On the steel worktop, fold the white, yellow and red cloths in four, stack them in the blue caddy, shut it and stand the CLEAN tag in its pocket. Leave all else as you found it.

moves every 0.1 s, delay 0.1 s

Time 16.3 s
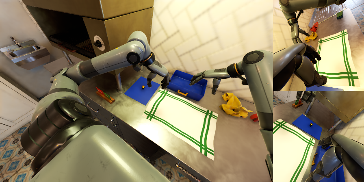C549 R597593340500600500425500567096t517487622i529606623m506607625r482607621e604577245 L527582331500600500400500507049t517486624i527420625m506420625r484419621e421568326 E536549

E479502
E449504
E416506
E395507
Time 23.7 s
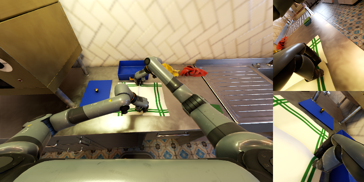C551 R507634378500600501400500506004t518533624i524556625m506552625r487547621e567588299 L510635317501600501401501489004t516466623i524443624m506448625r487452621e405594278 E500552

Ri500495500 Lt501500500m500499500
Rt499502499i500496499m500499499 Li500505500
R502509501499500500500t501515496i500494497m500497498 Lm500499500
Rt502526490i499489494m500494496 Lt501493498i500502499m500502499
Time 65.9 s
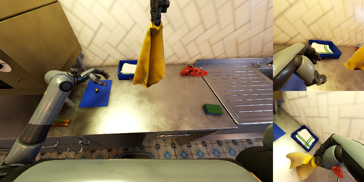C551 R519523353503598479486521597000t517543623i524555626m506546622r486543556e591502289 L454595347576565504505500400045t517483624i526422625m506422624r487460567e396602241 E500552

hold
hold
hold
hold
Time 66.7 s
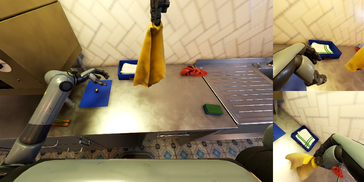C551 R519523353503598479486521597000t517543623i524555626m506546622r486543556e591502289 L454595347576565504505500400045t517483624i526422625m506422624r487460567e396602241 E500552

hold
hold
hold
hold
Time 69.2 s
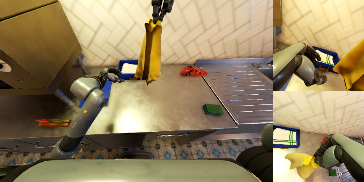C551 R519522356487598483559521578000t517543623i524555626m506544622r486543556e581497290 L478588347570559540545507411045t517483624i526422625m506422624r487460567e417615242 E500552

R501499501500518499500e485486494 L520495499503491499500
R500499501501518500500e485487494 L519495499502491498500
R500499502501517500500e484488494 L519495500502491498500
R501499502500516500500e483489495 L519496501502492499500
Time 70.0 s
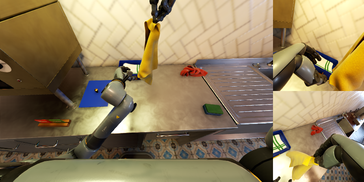C551 R519521358481598491589521541000t517543623i524555626m506544621r486543556e567487286 L494585349559554561566511426045t517483624i526422625m506422624r487460567e435620249 E500552

R500500501500508500500 L512502505501497499500e504498511
R500500500500506500500e492496497 L511503504501498499500e501498511
R501499500500504500500 L508502504500498500500e498497511
L505503504e497497510
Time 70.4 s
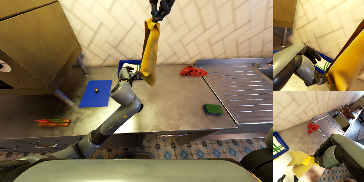C551 R519521358480598493593521531000t517544623i524555626m506544621r486543556e563485284 L499586351556553564570512430045t517483624i526422625m506422624r487460567e436618255 E500552

R500500500 L504503504e498498506
L502502503500500500500e500499502
L501500501e500500501
hold
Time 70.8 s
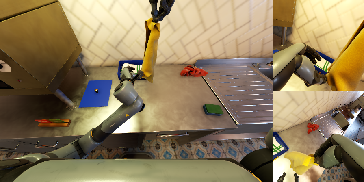C551 R519521358480598493593521531000t517544623i524555626m506544621r486543556e563485284 L500587352555553564571511430045t517483624i526422625m506422624r487460567e435617258 E500552

hold
hold
hold
hold
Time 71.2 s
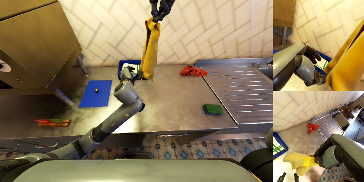C551 R519521358480598493593521531000t517544623i524555626m506544621r486543556e563485284 L500586352555553564571511430045t517483624i526422625m506422624r487460567e435617258 E500552

hold
hold
hold
hold
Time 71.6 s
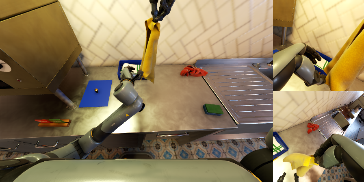C551 R519521358480598493593521531000t517544623i524555626m506544621r486543556e563485284 L500586352555553564571511430045t517483624i526422625m506422624r487460567e435617258 E500552

hold
hold
hold
hold
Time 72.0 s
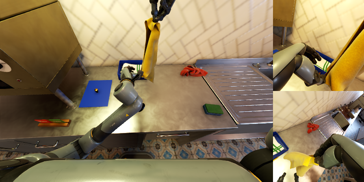C551 R519521358480598493593521531000t517544623i524555626m506544621r486543556e563485284 L500586352555553564571511430045t517483624i526422625m506422624r487460567e435617258 E500552

hold
hold
hold
hold
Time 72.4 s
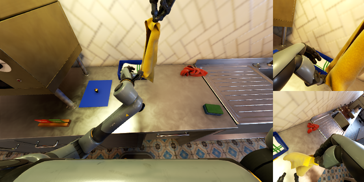C551 R519521358480598493593521531000t517544623i524555626m506544621r486543556e563485284 L500586352555553564571511430045t517483624i526422625m506422624r487460567e435617258 E500552

hold
hold
hold
hold
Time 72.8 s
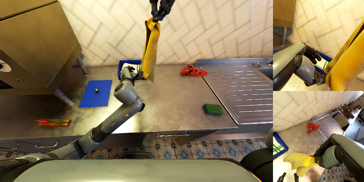C551 R519521358480598493593521531000t517544623i524555626m506544621r486543556e563485284 L500586352555553564571511430045t517483624i526422625m506422624r487460567e435617258 E500552

hold
hold
hold
hold
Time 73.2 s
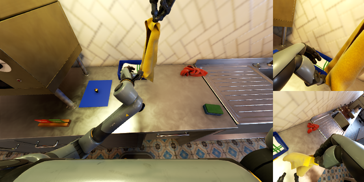C551 R519521358480598493593521531000t517544623i524555626m506544621r486543556e563485284 L500586352555553564571511430045t517483624i526422625m506422624r487460567e435617258 E500552

hold
hold
hold
hold
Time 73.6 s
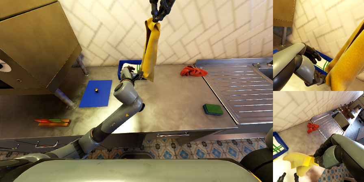C551 R519521358480598493593521531000t517544623i524555626m506544621r486543556e563485284 L500586352555553564571511430045t517483624i526422625m506422624r487460567e435617258 E500552

hold
hold
hold
hold
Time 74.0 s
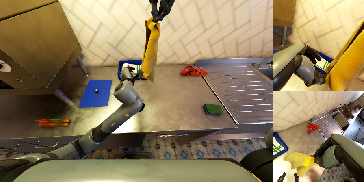C551 R519521358480598493593521531000t517544623i524555626m506544621r486543556e563485284 L500586352555553564571511430045t517483624i526422625m506422624r487460567e435617258 E500552

hold
hold
L507504504t500499500i500501500m500501500
L513509508t500497499
L514511510t500492499i500504500m500503500r500500498e500496511
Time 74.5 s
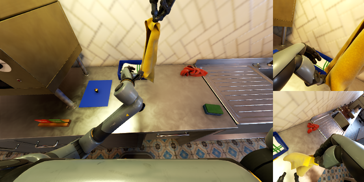C551 R519521358480598493593521531000t517544623i524555626m506544621r486543556e563485284 L502587353555553564571511430044t517483624i526423625m506422624r487460567e436617258 E500552

L513511511t500499500i500501500m500500501r500500501e494493516
L511510511t500502500m500501500r500500501e497494514
L510510511r500500501e503497509
L510509511e506498506
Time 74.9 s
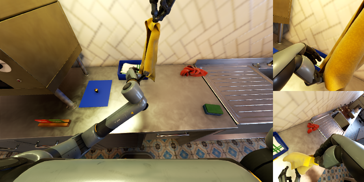C551 R519521358480598493593521531000t517544623i524555626m506544621r486543556e563485284 L507592358555553564571512430040t517480623i526425625m506424625r487460567e436615264 E500552

L510508510e506498505
L506505506
hold
hold
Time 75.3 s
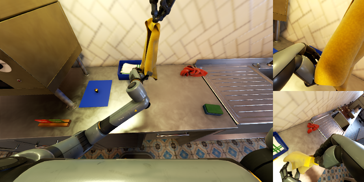C551 R519521358480598493593521531000t517544623i524555626m506544621r486543556e563485284 L511596362555553564570512430041t517482623i526424625m506424624r487460567e438615266 E500552

Lt500498500i500503500m500502500
Lt500495500i500505500m500504500
Li500505500m500504500
Lt500496500i500505500m500504500
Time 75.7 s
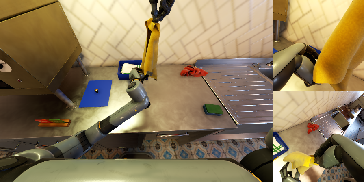C551 R519521358480598493593521531000t517544623i524555626m506544621r486543556e563485284 L511595362555553564570511430037t517480623i526427625m506426624r487460567e438615266 E500552

Lt500497500i500505500m500504500
Lt500497500i500505500m500504500
Lt500497500i500505500m500504500
Lt500497500i499505500m500504500
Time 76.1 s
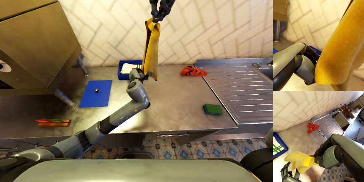C551 R519521358480598493593521531000t517544623i524555626m506544621r486543556e563485284 L511595362555553564570511430026t517475623i525434625m506432624r487460567e438615266 E500552

Lt500497500i499505500m500504500
Lt500496500i499506500m500504500
Lt500496500i499506500m500504500
Lt500496500i499506500m500504500
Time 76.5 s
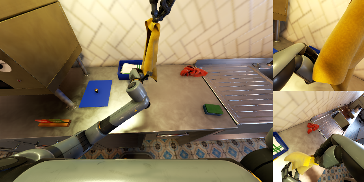C551 R519521358480598493593521531000t517544623i524555626m506544621r486543556e563485284 L511595362555553564570511430018t517472623i525439625m506436624r487460567e438615266 E500552

Lt500496500i499506499m500505500
Lt500496500i499506499m500505500
Lt500496500i499505500m500505500
Lt500496500i500504500m500505500
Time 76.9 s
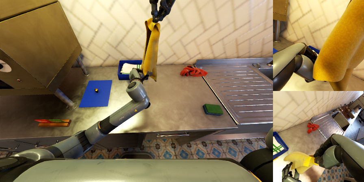C551 R519521358480598493593521531000t517544623i524555626m506544621r486543556e563485284 L511595362555553564570511430006t517467623i524447624m506442624r487460567e438615266 E500552

Lt500496500i500504499m500505500
Lt500496500m500505500
Lt500495500i500503499m500505500
Lt500494500m500505500
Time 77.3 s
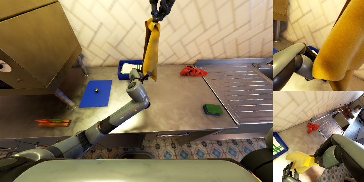C551 R519521358480598493593521531000t517544623i524555626m506544621r486543556e563485284 L511595362555553564570511430000t517464624i524449625m506448625r487460567e438615266 E500552

Lt500493500
Lt501491497i500505498m500504498
Lt502478492i499512496m500511494r500500497
Lt504467485i499518492m500516490
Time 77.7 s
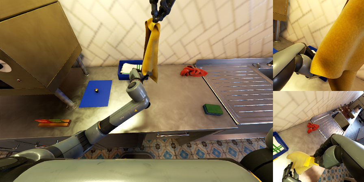C551 R519521358480598493593521531000t517544623i524555626m506544621r486543556e563485284 L511595362555553564570511430000t517463625i524449625m506450626r487460567e438615266 E500552

Lt505464483i498519491m500517489r500500497
Lm500516490r500500497
Lr500500497
Lr500500497
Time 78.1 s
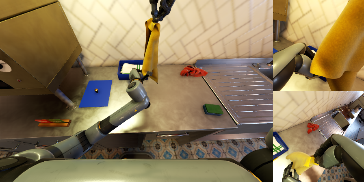C551 R519521358480598493593521531000t517544623i524555626m506544621r486543556e563485284 L511595362555553564570511430000t517463625i524450625m506452625r487460563e438615266 E500552

Lr500500497
hold
Lr500499497
hold
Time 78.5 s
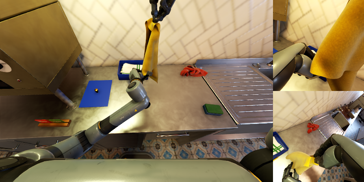C551 R519521358480598493593521531000t517544623i524555626m506544621r486543556e563485284 L511595362555553564570511430000t517463625i524450625m506452625r487460559e438615266 E500552

hold
Lr500499499
hold
Lr500499499
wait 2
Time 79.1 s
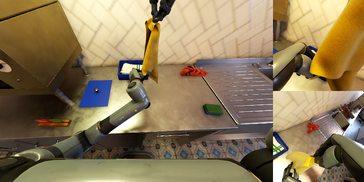C551 R519521358480598493593521531000t517544623i524555626m506544621r486543556e563485284 L511595362555553564570511430000t517463625i524450625m506452625r486458556e438615266 E500552

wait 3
R500501500 L498499500
R501502501501498500500 L496498500499501501500
R502503502501495499500 L492497501498503503500
R503505503501493499500 L489494502497504504500
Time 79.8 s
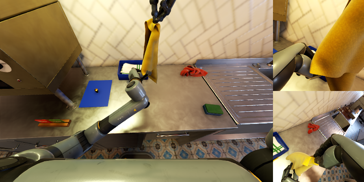C551 R520522358481598493592520533000t517544623i524555626m506544621r486543556e563485284 L510595362556554563569512429000t517463625i524450625m506452625r486458556e437615266 E500552

R504508505501490499500 L484492502495506505500
R505510506501487499500 L480491503494507506500
R506512507501485499500 L476488504493509507500e481491511
R507513508501483499500 L473487504492510508500e478488514
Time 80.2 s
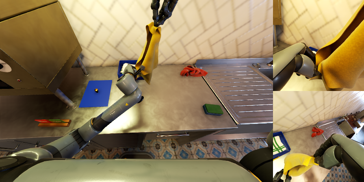C551 R522526361484598492586518548000t517544623i524555626m506544621r486543556e567486284 L502592363557563553561511422000t517463625i524450625m506452625r486458556e432613268 E500552

R507514509502482498500 L472486504491510509500e479486515
R508515509502482498500 L471486505491511509500
R508515508502482498500 L472486505491511510500
R507515508502482499500e516505498 L473486505491511510500
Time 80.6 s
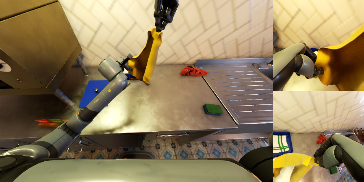C551 R525532365489599490570514570000t517544623i524555626m506544621r486543556e574488285 L490586364555576535546507412000t517464625i524450625m506452625r486458556e423607274 E500552

R506516508502481499500e515505498 L475485506492511510500
R505516509502481499500 L477485506494511511500
R505517509502482499500 L479484507495510512500
R504518509502482499500 L482484508496510512500
